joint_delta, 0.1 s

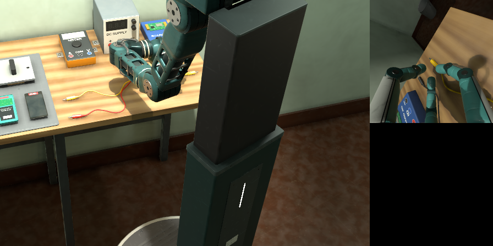R joints 8 14 68 -88 -99 -82, 380 -261 52, -23 -72 -66, 20 63 -76, 23, tips 0 -21 151, 17 10 151, -17 10 151. Torso joints 691. Base. Camera -767 811 1311, 51 -50 -70, -64 -76 8

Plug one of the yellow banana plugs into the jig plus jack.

R503502487501503510505t500498501i502502501m498502501 B500500500
